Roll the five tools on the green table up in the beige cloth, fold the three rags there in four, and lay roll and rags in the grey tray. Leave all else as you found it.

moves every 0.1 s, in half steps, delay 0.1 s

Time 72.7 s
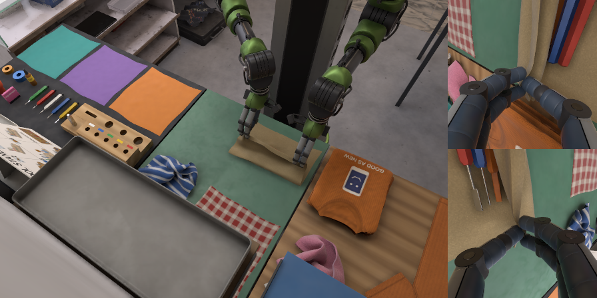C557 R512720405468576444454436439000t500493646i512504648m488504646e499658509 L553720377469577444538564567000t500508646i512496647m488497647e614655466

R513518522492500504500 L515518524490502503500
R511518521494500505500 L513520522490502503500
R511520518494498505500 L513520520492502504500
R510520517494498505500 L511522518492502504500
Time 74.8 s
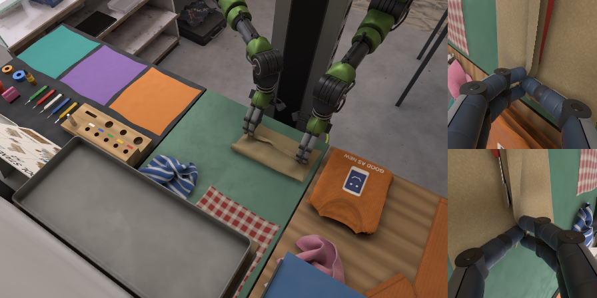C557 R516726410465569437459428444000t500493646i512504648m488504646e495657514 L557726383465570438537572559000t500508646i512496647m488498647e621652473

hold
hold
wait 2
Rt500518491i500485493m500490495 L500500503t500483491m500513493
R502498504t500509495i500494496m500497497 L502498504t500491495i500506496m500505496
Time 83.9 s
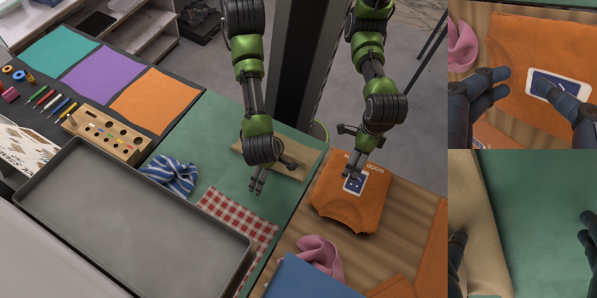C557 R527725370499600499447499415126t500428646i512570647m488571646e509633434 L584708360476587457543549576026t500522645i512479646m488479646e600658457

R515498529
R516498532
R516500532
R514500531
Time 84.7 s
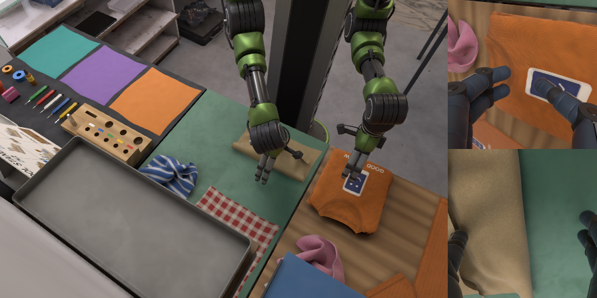C557 R532725380499600499447499415126t500428646i512570647m488571646e510644447 L584708360476587457543549576026t500522645i512479646m488479646e600658457

R512504524
R512506524
R510506523
R510508523
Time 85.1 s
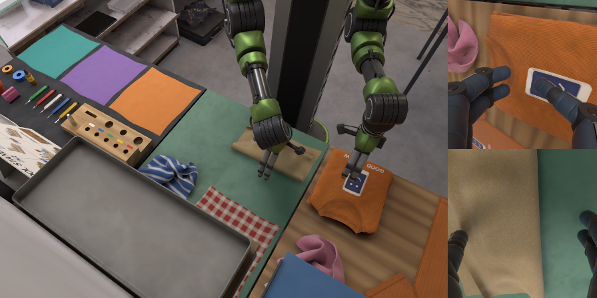C557 R534726383499600499447498415126t500428646i512570647m488571646e511646451 L584708360476587457543549576026t500522645i512479646m488479646e600658456

hold
R504502508
hold
hold
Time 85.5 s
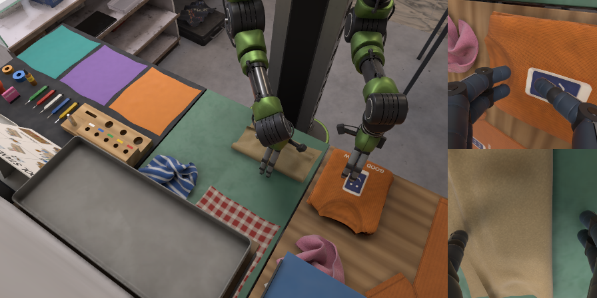C557 R536727386499600499447499415126t500428646i512570647m488571646e511647453 L584708360476587457543549576026t500522645i512479646m488479646e600658456

R497502500t500508500i500491500m500491500
R497504498500498500500t500511500i500488500m500488500
R495506496t500511500i500488500m500488500
R496506495500496500500t500510500i500489500m500489500
R496504495t500510500i500495500m500490500
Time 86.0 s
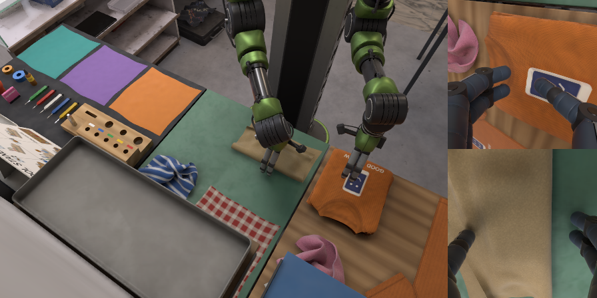C557 R535728385499600499447499415103t500439646i512558647m488559647e511646451 L584708360476587457543549576026t500522645i512479646m488479646e600658456

R496500495t500509499i500495500m500495500
R494500495t500503499i500495500m500496500
R495498494i500499500m500499500
R493498492t500503500i500497500m500495500
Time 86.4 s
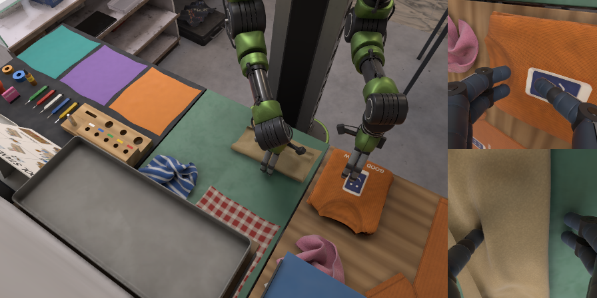C557 R535729384499600499448499414088t500447645i512553647m488552647e511645450 L584708360476587457543549576026t500522645i512479646m488479646e600658456

R493498492t500501500i500499500m500499500
R493498492501500498500t500506500i500496500m500497500
R493500492t500501500i500499500m500501500
R494500491
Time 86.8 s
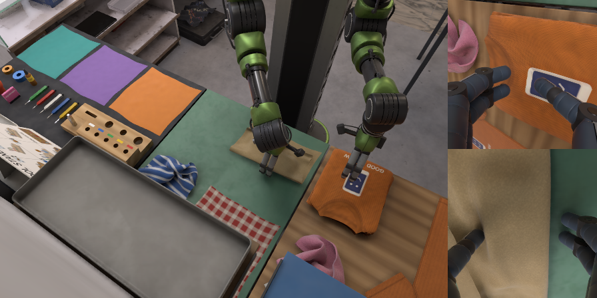C557 R534729382499600500448499414083t500449645i512550647m488549647e511643447 L584708360476587457543549576026t500522645i512479646m488479646e600658457

R493498490
R491498488
R491498488
R491500488
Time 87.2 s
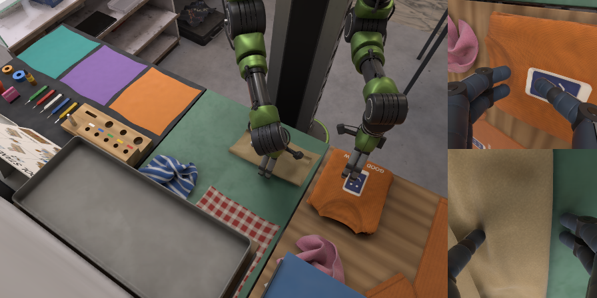C557 R532729380500600500448500414084t500449645i512549647m488550647e511641444 L584708360476587457543549576026t500522645i512479646m488479646e600658457

R493498490
R495498494t500501501
R497498498500500500500
hold
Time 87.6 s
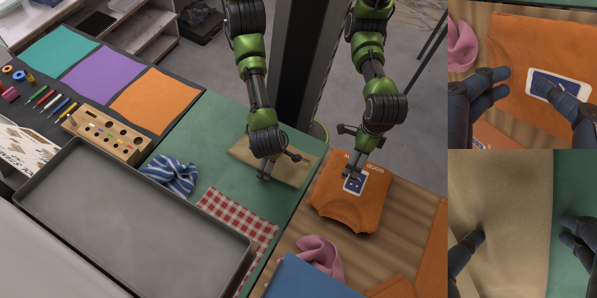C557 R531729378500600500448500414084t500449646i512549647m488550647e511640442 L584708360476587457543549576026t500522645i512479646m488479646e600658457

hold
hold
L485500519t500496500i500504500m500504500
L472502537
L463504549501500498500t500496500i500504500m500504500
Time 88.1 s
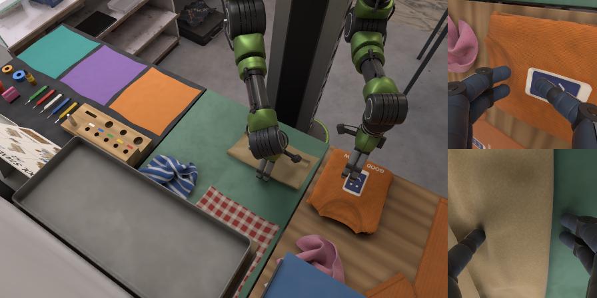C557 R531729378500600500448500414084t500449646i512549647m488550647e511640441 L583709361476587457543549576023t500521645i512480646m488480646e601658459

Rt500501499 L462504554t500496500i500504500m500504500
L461504551t500496500i500504500m500504500
L463508549503500500500t500496500i500504500m500504500
L463508545t500496500i500504500m500504500
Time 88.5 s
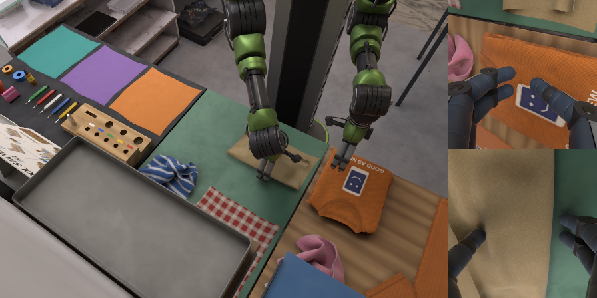C557 R531729378500600500448500414083t500450645i512549647m488550647e511640441 L577710370477587457543549576014t500516645i512485646m488485646e604657465

Rt500499500 L463510545503500500500t500496500i500504500m500504500
L465510543t500496500i500504500m500504500
L465510543t500496500i500505500m500504500
L463512542t500496500i500505500m500504500
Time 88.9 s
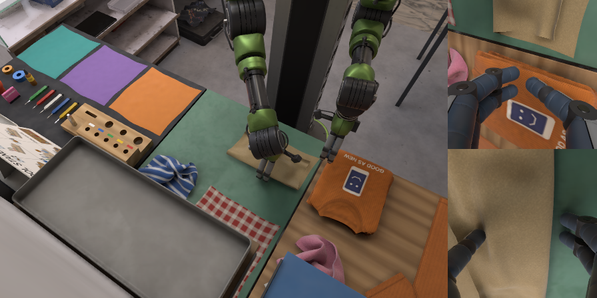C557 R531729378500600500448500414084t500449645i512549647m488550647e511640441 L570712378477588459543547577005t500511645i512489646m488489646e608656468

L461514541t500496500i500505500m500504500
L460518543t500496500i500504500m500504500
L460520543t500499500i500501500m500501500
L460522543t500496498i500504498m500504498
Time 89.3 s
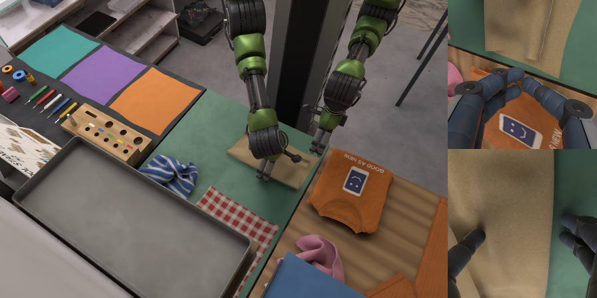C557 R531729378500600500448500414084t500449645i512549647m488550647e511640441 L564714384477588459543547577000t500507645i512494647m488494646e613655468

L461522541t500492496i500507497m500506497
L464524538t500490496i500508497m500508497
L469524531t500494497i500505498m500504498
L473524525t500500501i500501500m500500501
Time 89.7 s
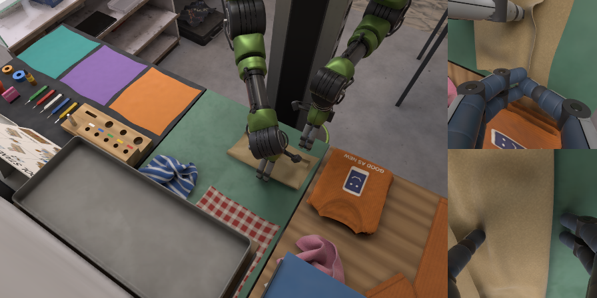C557 R531729378500600500448500414084t500449645i512549647m488550647e511640441 L557719391477588459543547577000t500504644i512497646m488496645e617655467

L481522518
L486522512
L492520507t500498499m500502499
L494520505i500502499m500502499
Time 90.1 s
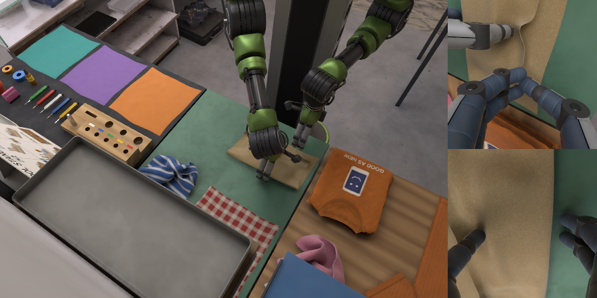C557 R531729378500600500448500414084t500449645i512549647m488550647e511640441 L554723394477588459543547577000t500505645i512496646m488495646e618655465

L496518505
L498518503
L498518503
L497518500
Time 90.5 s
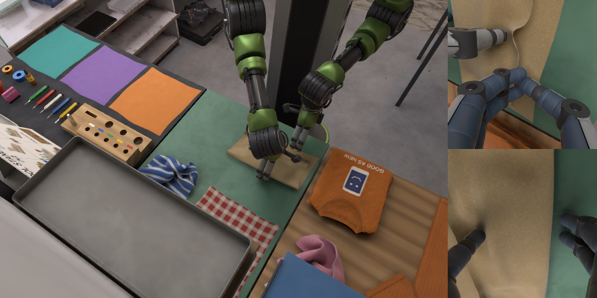C557 R531729378500600500448500414084t500449645i512549647m488550647e511640441 L553726394477588459543547577000t500505645i512496646m488496646e618655465

L497518500
hold
L497504500
hold
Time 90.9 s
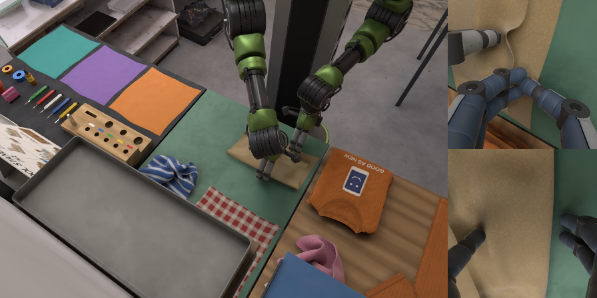C557 R531729378500600500448500414084t500449645i512549647m488550647e511640441 L553729394477588459543547577000t500505645i512496646m488496646e617655464

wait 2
L500502503
L500504503
L500506503
L499506502t500497499i500503499m500503499
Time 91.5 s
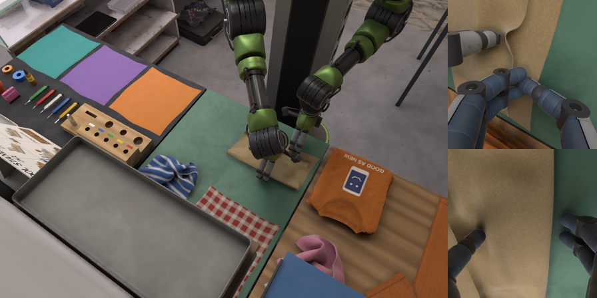C557 R531729378500600500448500414084t500449645i512549647m488550647e511640441 L553729394477588459543547577000t500505644i512496646m488496646e617655464

L499506502t500493497i500506497m500506497
Lt500492497i500508497m500507497
Lt500493497
Lm500507497
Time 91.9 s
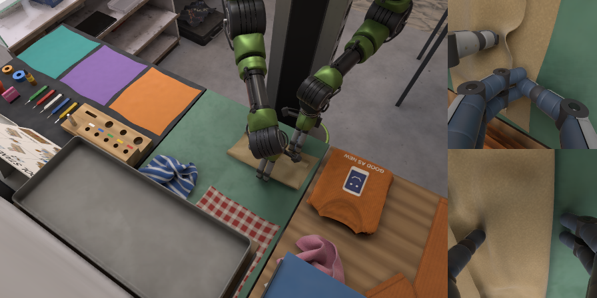C557 R531729378500600500448500414084t500449645i512549647m488550647e511640441 L553730394477588459543547577000t500502643i512496646m488496646e617655464

hold
Rt500505500i500496500m500496500
R498498499t500513500i500488500m500488500
R497498498
R496498495t500512500i500488500m500488500 L500502500501500498500
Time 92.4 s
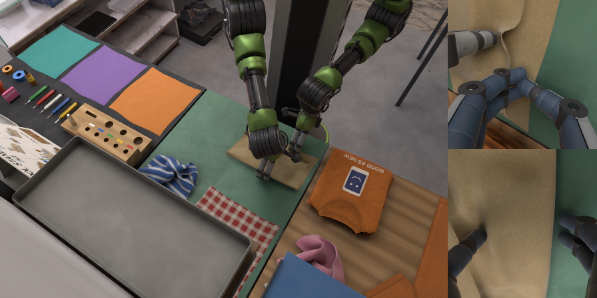C557 R531729378500600500448500414072t500455645i512544647m488544647e511639441 L553730394477588459543547577000t500502643i512496646m488496646e617655464

R495500496t500500501i500488500m500488500
R495502496t500499500i500488500m500488500
R495500496t500504500i500498500m500498500 L500502503
R495498494t500513498i500497499m500497499
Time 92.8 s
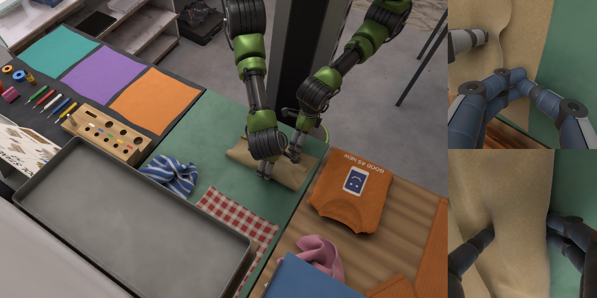C557 R531729377500600500448500414058t500457646i512532647m488532647e510638439 L553730394477588459543547577000t500502643i512496646m488496646e617655463

R496498495t500507500i500496500m500496500
R495500494i500498500m500498500
R495502494t500505499i500494499m500494499
R494502495
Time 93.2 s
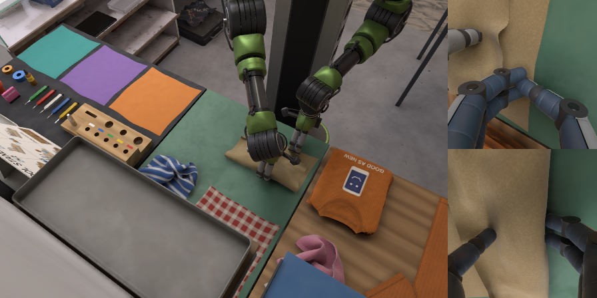C557 R530728375500600500448500414054t500461646i512532647m488532647e510636437 L553730394477588459543547577000t500501643i512496646m488496646e617655463

R494502495t500507499
R494502495
R493502492
R493502492
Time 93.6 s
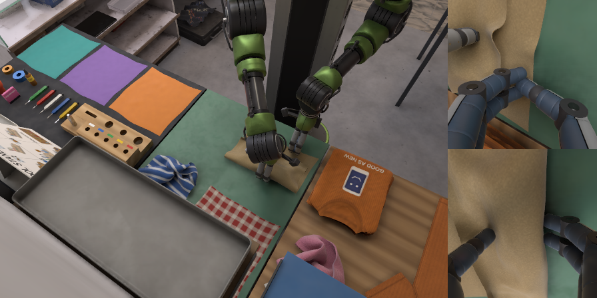C557 R530728374500600501448501414053t500461645i512530646m488530646e510635435 L553730394477588459543547577000t500501643i512496646m488496646e617655463

hold
R497500498t500505500i500496500m500496500
Rt500505500i500495500m500495500
Rt500506499i500494499m500494499
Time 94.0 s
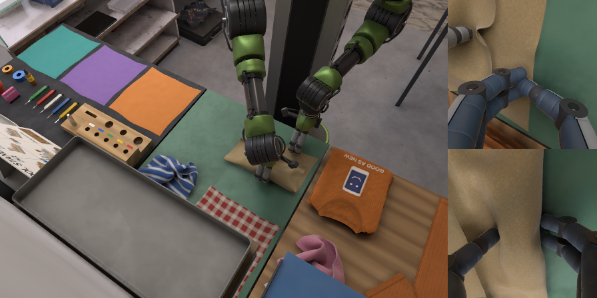C557 R529729373500600500448500414042t500467645i512526646m488527646e510634434 L553730394477588459543547577000t500501643i512496646m488496646e617655463

Rt500508499i500494499m500493499
Rt500508499i500494499m500493499
Rt500504500i500497500m500497500
Rt500503500i500497500m500497500
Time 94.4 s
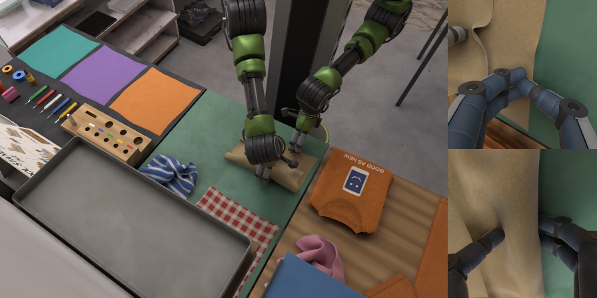C557 R529729373500600500448500414029t500474644i512521645m488520645e510634434 L553730394477588459543547577000t500501643i512496646m488496646e617655463

Rt500504500i500496500m500496500
Rt500502500i500497500m500497500
hold
hold
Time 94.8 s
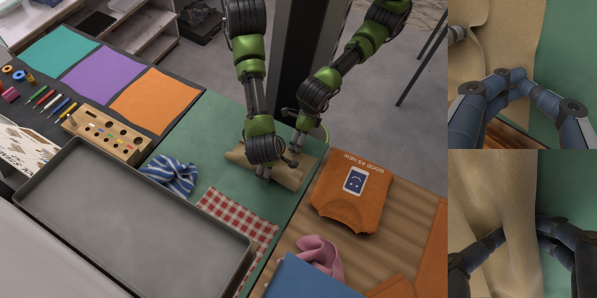C557 R529729373500600500448500414026t500476644i512519645m488518646e510634434 L553730394477588459543547577000t500501643i512496646m488496646e617655463

Rt500500501
Rt500499501i500500501m500500501
hold
hold
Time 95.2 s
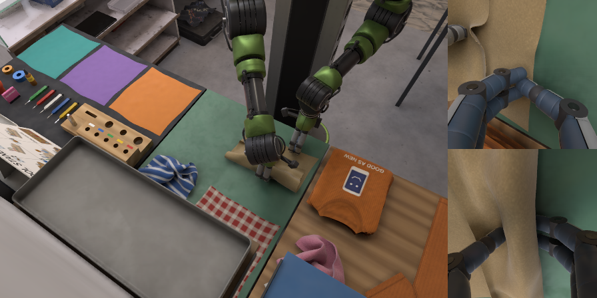C557 R529729373500600500448500414027t500474645i512519646m488518646e510634434 L553730394477588459543547577000t500501643i512496646m488496646e617655463

hold
Ri500499500
hold
hold
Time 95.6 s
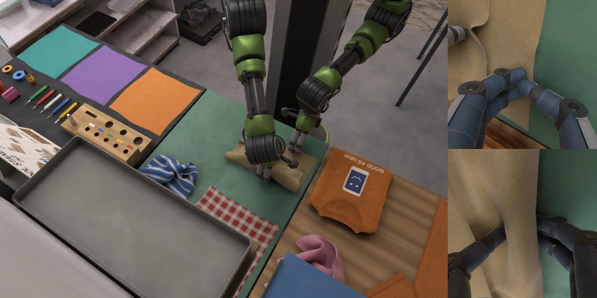C557 R529729373500600500448500414027t500474645i512519647m488518647e510634434 L553730394477588459543547577000t500501643i512496646m488496646e617655463

hold
hold
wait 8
Rt500499500i500502500m500502500
Rt500494500i500509500m500510500
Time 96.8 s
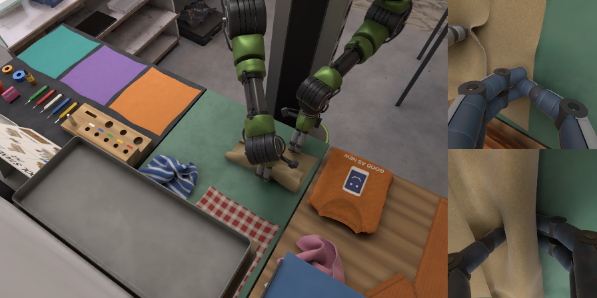C557 R529729373500600500448500414027t500474645i512519647m488518647e510634434 L553730394477588459543547577000t500501643i512496646m488496646e617655463

Rt500489500i500517500m500517500
Rt500488500i500517500m500517500
hold
hold
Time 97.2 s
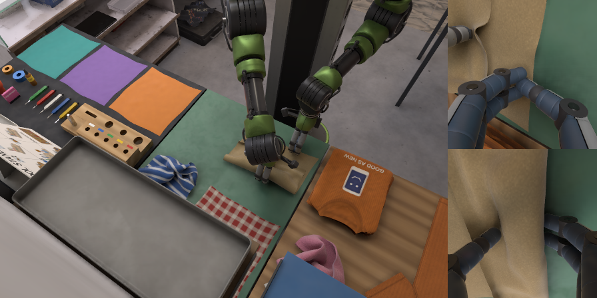C557 R529729373500600500448500414053t500463645i512534647m488534647e510634434 L553730394477588459543547577000t500501643i512496646m488496646e617655463

hold
hold
Rm500501500
hold
